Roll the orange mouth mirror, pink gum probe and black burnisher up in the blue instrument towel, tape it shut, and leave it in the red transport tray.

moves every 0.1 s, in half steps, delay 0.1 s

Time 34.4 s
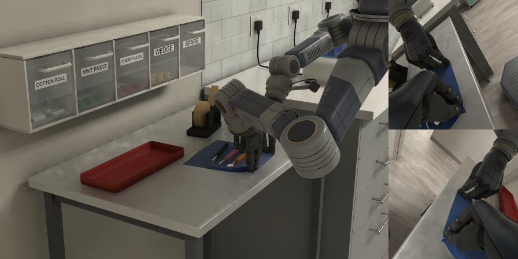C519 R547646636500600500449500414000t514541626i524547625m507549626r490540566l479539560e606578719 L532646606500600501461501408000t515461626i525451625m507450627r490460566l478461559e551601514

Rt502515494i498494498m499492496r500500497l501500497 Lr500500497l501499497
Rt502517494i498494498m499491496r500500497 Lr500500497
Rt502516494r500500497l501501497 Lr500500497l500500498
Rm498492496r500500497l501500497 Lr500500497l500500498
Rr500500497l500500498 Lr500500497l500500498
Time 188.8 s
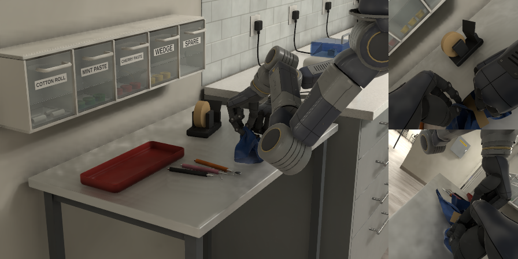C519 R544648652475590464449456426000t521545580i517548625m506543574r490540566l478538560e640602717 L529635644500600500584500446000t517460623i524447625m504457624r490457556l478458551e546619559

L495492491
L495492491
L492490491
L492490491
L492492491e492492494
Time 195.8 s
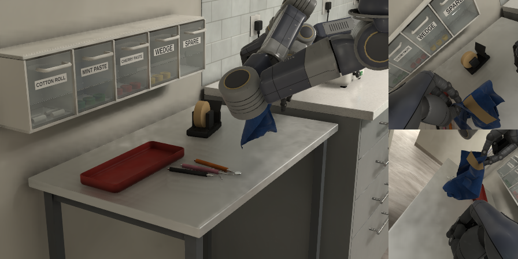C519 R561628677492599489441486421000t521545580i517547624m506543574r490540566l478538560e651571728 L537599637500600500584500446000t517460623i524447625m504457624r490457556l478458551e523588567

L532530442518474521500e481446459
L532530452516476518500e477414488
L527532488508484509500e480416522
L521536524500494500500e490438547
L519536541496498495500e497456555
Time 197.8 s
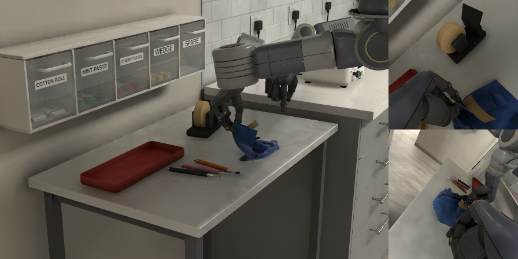C519 R561629677492599489441486421000t521545580i517547624m506543574r490540566l478538560e651571728 L522635648527595483582468452000t517459623i524447625m504457624r490457556l478458551e518573565

L463524518488504479500
L466522516489504481500
L479512510495504488500
hold
hold
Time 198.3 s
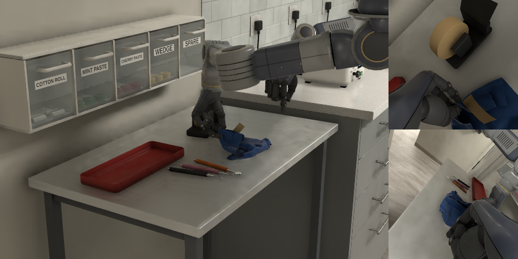C519 R561629677492599489441486421000t521545580i517547624m506543574r490540566l478538560e651571728 L513641652542586472572449453000t517459623i524447625m504457624r490457556l478458551e520576575

hold
L500498497
hold
Rt499500502i499504501
Rt498498518i498515504
Rt497481538i497536504
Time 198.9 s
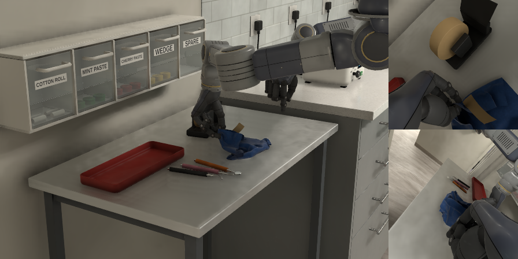C519 R561629677492599489441486421000t521544580i517547624m506543574r490540566l478538560e651571728 L513641652542587473572450453000t517459623i524447625m504457624r490457556l478458551e520576575

Rt494458541i498546501
Rt496448525i500542497l501501500
Rt498461506
Rt500482498
Rt500493498i500508497
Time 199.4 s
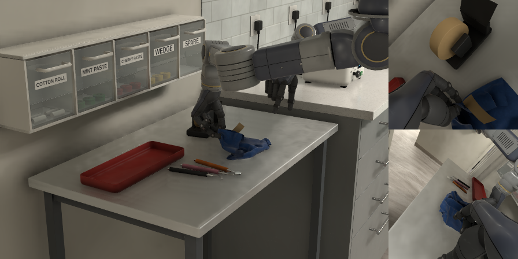C519 R561628677492599489441486421061t515494625i515597626m506543574r490540566l478539560e651571728 L513641652542587473572450453000t517459623i524447625m504457624r490457556l478458551e520576575

hold
hold
hold
hold
R489504496495500504500t500508501i500493500
R475508495492498506500t500512501i500489500
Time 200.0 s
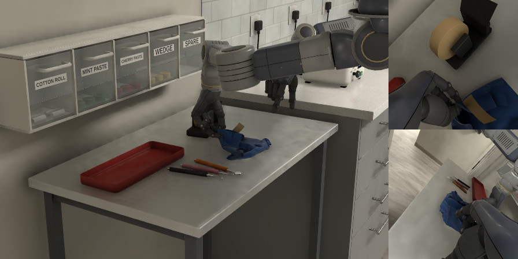C519 R561628677492599489441486421070t515487623i515601625m506543574r490540566l479539560e651571728 L513641652542587473572450453000t517459623i524447625m504457624r490457556l478458551e520576575

R472508495491498508500t500514501
R472508495491498508500t500513500i500490499
R472508495491498508500t499513500i499488500
R471508493491500508500t499513500i499487500
R472508495491500508500t500512500i500487500
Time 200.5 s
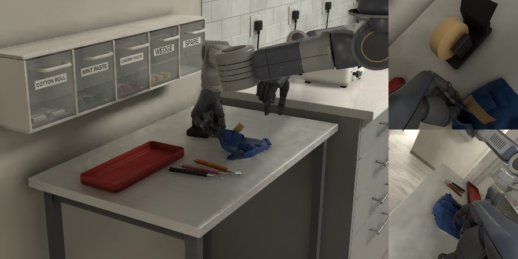C519 R553631676486597480443475421042t515507624i515584625m506543574r490540566l479539560e647580727 L513641652542587473572450453000t517459623i524447625m504457624r490457556l478458551e520576575

R472508495489498509500t500511500i500488500
R471510493489498509500t500509500i500488500e478530490
R472510492491498508500t500509500i500490500
R474510491491498508500t500509500i500495500
R474508491491500508500t501500500
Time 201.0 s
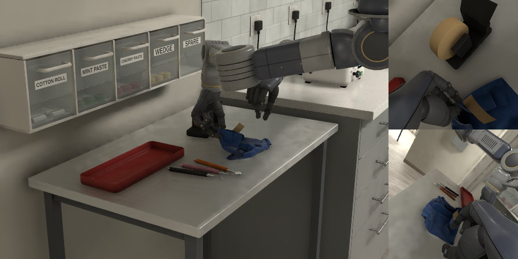C519 R544634674479593470447464424017t515523624i515566625m506543574r490540566l479539560e642589724 L513641652542587473572450453000t517459623i524447625m504457624r490457556l478458551e520576575

R478506490494500505500t501504499i501493499m500500499r500500499l500500499
R484506490t500504500i500498500m500501500r500499500l500499500
R485506489t500504500r500500501
R485506489500500500500t500503500m500500501r500500501
R485504489t500502499i500497499m500499500r500501500l501501499
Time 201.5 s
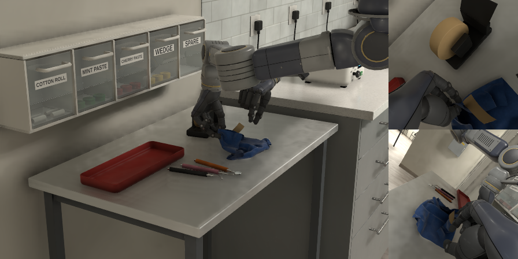C519 R538636672476591466449458425008t515530624i515561625m506544574r490540566l478539560e637594721 L513641652542587473572450453000t517459623i524447625m504457624r490457556l478458551e520576575

R485504489t500501500i500501500l501501500
R485506489
R487506488
R487506488m500501500r500499500
R487506488e480498498
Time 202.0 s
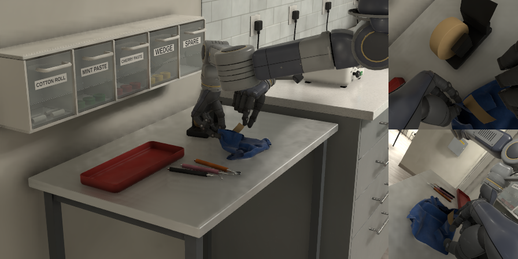C519 R534638669476591466448458425007t515531624i516562625m506543574r490541566l479539560e633595720 L513641652542587473572450453000t517459623i524447625m504457624r490457556l478458551e520576575

R487504488
R490504488
R494502492
R499500496
hold
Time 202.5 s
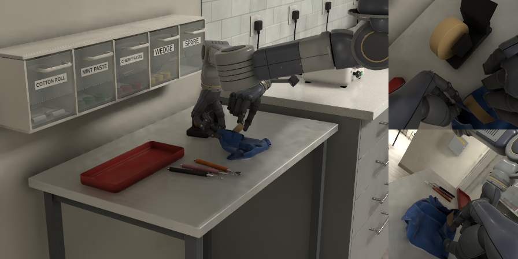C519 R530639667476591466448458425007t515531624i515562625m506544574r490540566l479539560e629595720 L513641652542587473572450453000t517459623i524447625m504457624r490457556l478458551e520576575

hold
R496504485505500496500
R489510475509500492500
R489516475512500492500
R493518482510500494500
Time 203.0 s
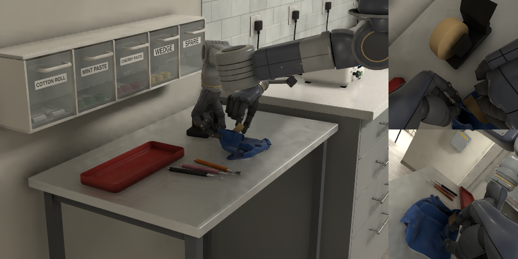C519 R529641663479593470447463424007t515531624i515562625m506544574r490540566l479539560e626594720 L513641652542587473572450453000t517459623i524447625m504457624r490457556l478458551e520576575

R499516490507500496500
R502514496
R502508499500500500500
hold
hold
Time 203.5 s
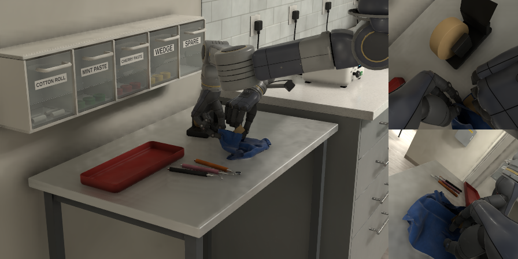C519 R528645662482595473446468422007t515531624i515562625m506544574r490540566l479539560e622593720 L513641652542587473572450453000t517459623i524447625m504457624r490457556l478458551e520576575

hold
R500500497t499504500i500495500
Re496496501
R500500497t500504500i501495500
R502500499t500504500i500495500
R502502499t500504500i500495500
Rt500504500i501495500
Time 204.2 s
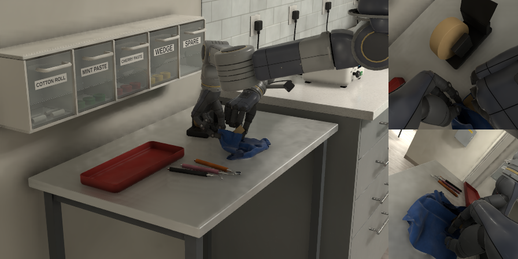C519 R528645662482595473446468422000t515535624i516557626m506544574r490540566l479539560e622592720 L513641652542587473572450453000t517459623i524447625m504457624r490457556l478458551e520576575

Rt500504500i501494499
R503500497t500504500i501494499
Rt500504500
R502500499t500506500i500495499
Rt500507500
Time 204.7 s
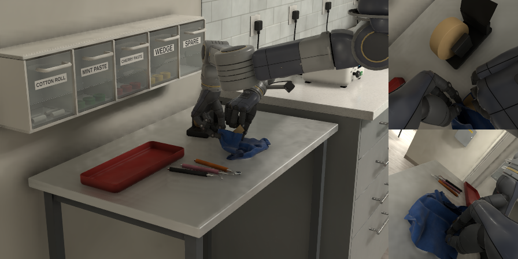C519 R528646662482595473446468422000t515540625i517551626m506544574r490540566l479539560e622593720 L513641652542587473572450453000t517459623i524447625m504457624r490457556l478458551e520576575

Ri501496499
Rt501505498
Rt501511496i502488496m500499498r500501498l500500498
Rt502516494i503482493m500500497r500500497
Rm500500497r500500497l500500497
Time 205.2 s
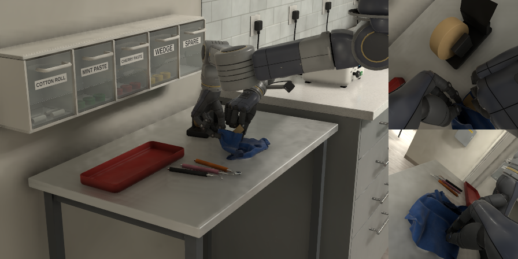C519 R528646662482595473446468422000t514542625i517552626m506544574r490540566l479539559e622593720 L513641652542587473572450453000t517459623i524447625m504457624r490457556l478458551e520576575

Rm500500497r500500497
R502498499m500500497r500500497l501500498
R500492500m500500497r500500497l501501498
R497484500m500500497r500500497l501501498
R497478500m500500497l500500498
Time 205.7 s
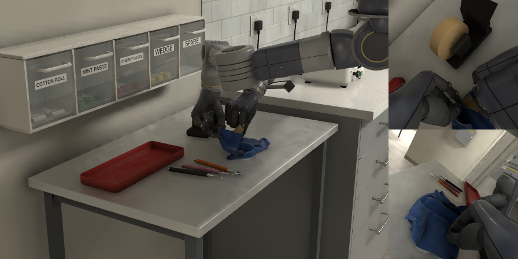C519 R528645662482595473446468422000t514542625i517551626m506544569r490540561l479540556e622592720 L513641652542587473572450453000t517459623i524447625m504457624r490457556l478458551e520576575

R497476500m500500497r500501497l500500498
R498484501m500500497l500500498
Rl500501498
Rm500501498r499501499
Rt502507498i501494498m500501499r499501499l500501499
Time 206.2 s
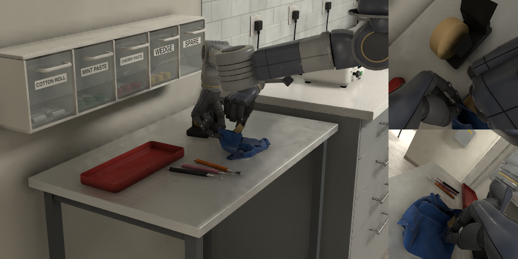C519 R527641663482595473446468422000t514542625i517551626m506544564r490541557l479541552e621590720 L513641652542587473572450453000t517459623i524447625m504457624r490457556l478458551e520576575

Rt502507497m500500502r500501502l500500501
Rt502505498i501495499m500499504r500500503l500499503
Rt501503498i501497499m500499506r500499504l501499504
Ri501496499r500499504
Ri500498499m500500504l501499502
Ri500498499r500500502l500499502
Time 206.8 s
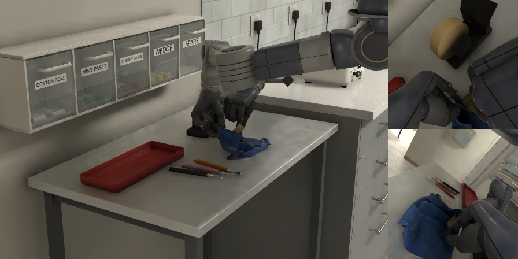C519 R527641663482595473446468422000t514540625i517551626m506544569r490541562l479540556e621590720 L513641652542587473572450453000t517459623i524447625m504457624r490457556l478458551e520576575

hold
Rt501502499i500501500m500500501r500500501
Ri500502500m500500502r500500502l500500501
Rm500500502l500500502
Rt501504499m500500502r500500502
Ri500501500
hold
hold
hold
Ri500502500
hold
hold
hold
hold
hold
Rt500503499
hold
hold
hold
Rt501504499
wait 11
Rt500503499
hold
hold
hold
hold
Rm500500499l501500499
Rr500500499
hold
hold
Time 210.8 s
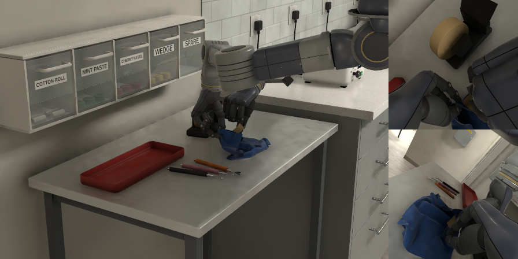C519 R527641663482595473446468422000t514538625i518550625m506544573r490541565l479539558e621590720 L513641652542587473572450453000t517459623i524447625m504457624r490457556l478458551e520576575

hold
Rt501504499
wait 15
Ri500502500
R508498501500502503500
R539494512494502505500e545510507
R567492511492500506500e575516508
R574494479494500505500t500503498e569512504
R564502446
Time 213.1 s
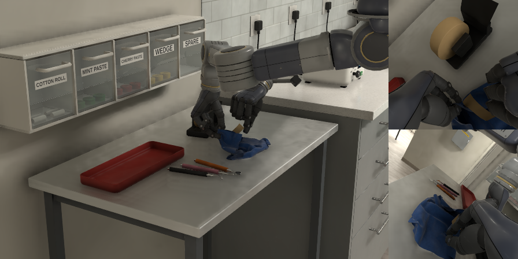C519 R535641664478593470447463424000t514539625i518550625m506544573r490541565l479539558e631592722 L513641652542587473572450453000t517459623i524447625m504457624r490457556l478458551e520576575

R532514436
R503526445t501506498i501500499m500500499r500500499l500500499
R493532464m500500497r500500498l500501498
R494530484t501511498i501495498r500500498
R500516494t501516496i501490495m500500497r500500497l500500498
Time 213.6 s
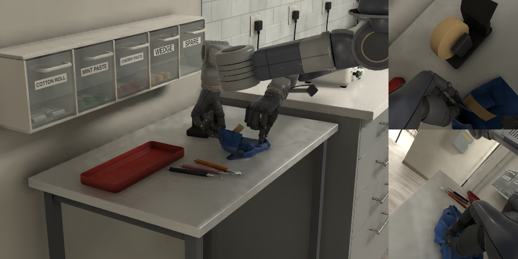C519 R542645651478593469447462424000t514539624i519549625m506544572r490541564l479539557e634596720 L513641652542587473572450453000t517459623i524447625m504457624r490457556l478458551e520576575

Rt502516496i501487494m500500497r500500497l500500498
Ri501487494m500500497l500501498
Rt504514496i501487494m500500497r500500497l501501498
Rt504514496m500500497l501501498
Ri496493496m500500497r500501497l500501498
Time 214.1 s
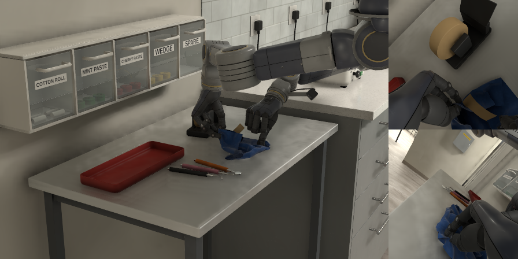C519 R542647651478593469447462424000t512549622i523544623m506544567r490541560l479541554e634597720 L513641652542587473572450453000t517459623i524447625m504457624r490457556l478458551e520576575

Ri496495498m500500497l500500498
Rt504508498i497493497m500501498l500501498
Rm500501498r499501499
Ri500491496 L499502498501498502500t500491496i498506498m501503497
Rr499501499 L493506498504498507500t499499499i499498500m502495500r500501503l500501501
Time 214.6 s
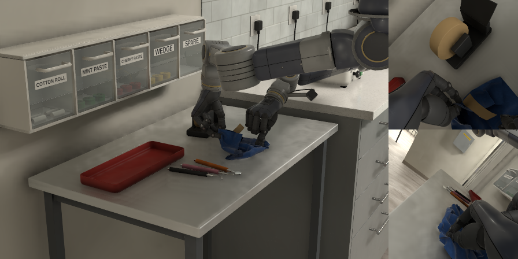C519 R542647651478592469447462424000t508550622i518545623m506546565r490542557l479542551e634597719 L513641652542587473572450453000t517459623i524447625m504457624r490457556l478458551e520576575

Rr500501499 L492508499506498510500t499510501i500490501m502482502r500501504l501502506
L493506501505500509500t498515501i500487500m502478501r500502506l501502507
L494504500505500509500t498516502i501488500m501480501r500501504e498494494
L492502499505500509500t499508501i500494500m501491500l500501504
L490500498506500508500t500502500r500500502l500500502
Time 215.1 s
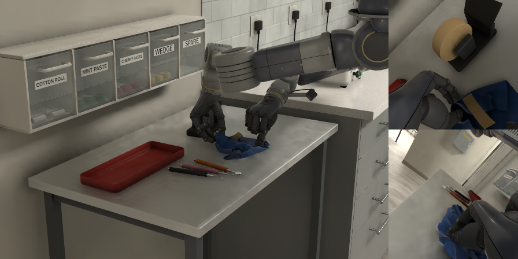C519 R542647651478592469447462424000t509550623i520544624m506546565r490543556l478542551e634597719 L511643653536591477576458451022t515472624i524435625m506435625r490459562l479461558e520576573

L492500496508500509500r500500502
L489500493510500515500r500500502
L485500494512500521500r500500502
L482502497516500525500
L477508498518500527500
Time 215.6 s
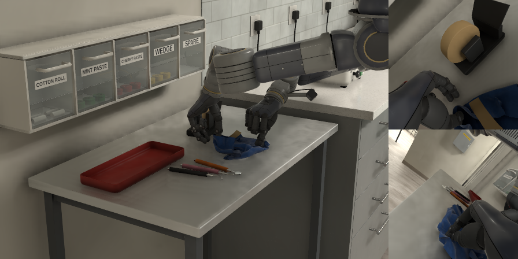C519 R542647651478592469447462424000t509550623i520544624m506546565r490543556l478542551e634597719 L507643652524596485581472448026t515473624i523433625m507432625r490459565l478461560e519576567

L477510498518500527500
L482512500518500527500e502508480
L487510498516500525500e503512482
L492506496515500524500e506520479
L497504497511500519500e506518485
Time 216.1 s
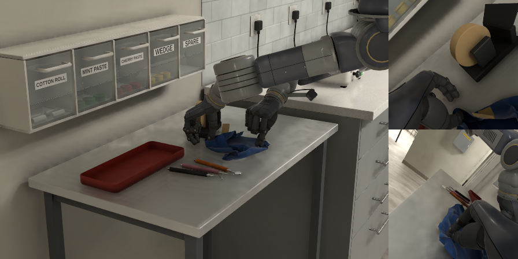C519 R542647651478592469447462424000t509550623i520544624m506546565r490543556l478542551e634597719 L500646653499600501584502446026t515473624i523433625m507432625r490459566l478461560e520579560

L500502497506500510500
Lt500500501
hold
hold
hold
hold
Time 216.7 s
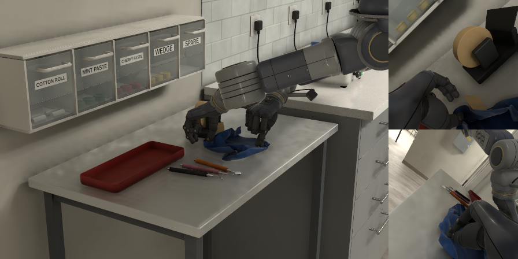C519 R542647651478592469447462424000t509550623i520544623m506546564r490543556l478542551e634597719 L500646653490599507584512446026t515474625i523433625m507432625r490459566l478461560e521582558

R505480509500502497500t507507498i500492496m500499499r500500501l500500501e502478512
R511458522500504497500t507498500i499500499m500498503r500499502l500499503e512464521
R519454547t506488502i497511502m500496506r500498506l501497507e534470518
R528460568500502500500t506484501i496518502m500499506r500497506l501498504e550482510
R532464575t506485502i497517503m500500503r500499507l500499502e555486506
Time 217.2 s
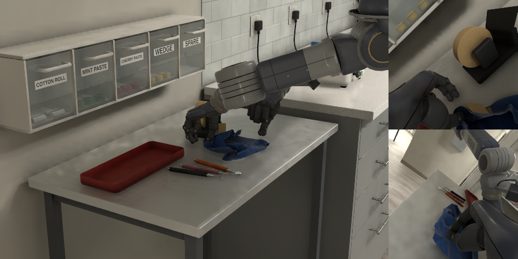C519 R545640658478593470445463425000t509546622i519545622m506543569r490541560l479540555e637592723 L499646653490599507584512446026t515474625i523433625m507432625r490459566l478461560e520582558

R531470571m500500505l500500502e547488502
R518482543m500500502r500500502
R506494513i499502500m500500502r500500501
Ri499501500m500500501r500500501l500500502 Lt500500499
hold
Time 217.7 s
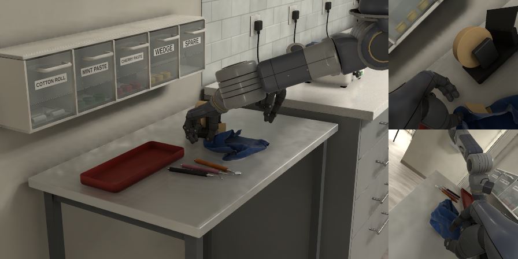C519 R550634671478593470445463426005t515533624i516561626m506544573r490540565l478539558e648589723 L500646653490599507584512446026t515474625i523433625m507432625r490459566l478461560e521582558

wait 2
R500498497
Rt500499500i500502500m500500501
Rt500490502i500513502m499501512 Lt501499501
Rt500474502i503528502m498513533
Rt500463499i505533500m498541546
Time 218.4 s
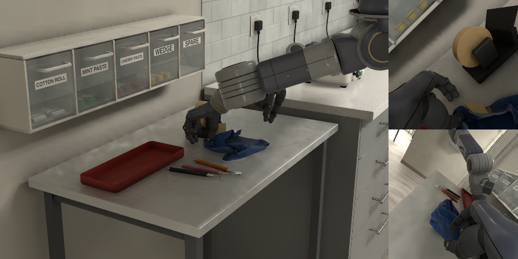C519 R550634670478593470445463426009t515530625i515565626m506543577r490540566l478539559e648589723 L500646653490599507584512446026t515474624i523433625m507432625r490459566l478461560e521582558

Rt500466497i505529497m499554538
Ri506518496m502548517
Rm502527502
Rm502512499
hold
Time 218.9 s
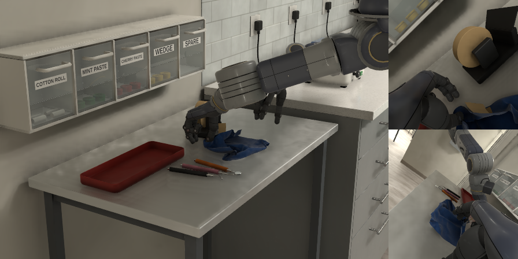C519 R550634670478593470445463426096t515489623i523604624m506602626r490540566l478539559e648589723 L500646653490599507584512446026t515474625i523433625m507432625r490459566l478461560e521582558

Ri500501500
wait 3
R499500498t500511501i500489501m500493499
R495502497t500516501i500484501m500488499
R492502496t500514501i500486501m500488500
R493504498t500512500i500487500m500487500
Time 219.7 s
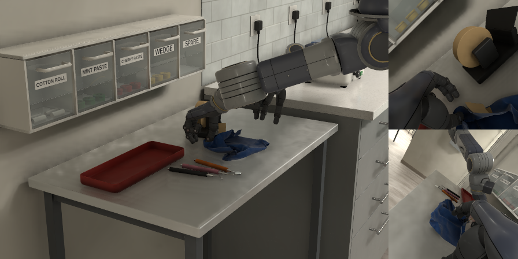C519 R549635670478593470445463425085t515498624i524596625m506600625r490540566l478539559e647589723 L500646653490599507584512446026t515474625i523433625m507432625r490459566l478461560e520582558

R493504498t500513500i500487500m500487500
R492504496t500513500i500488500m500488500
R492502496t500512500i500488500m500488500
R492502496t500510500i500488500m500488500
R492504496t500509500i500495500m500488500
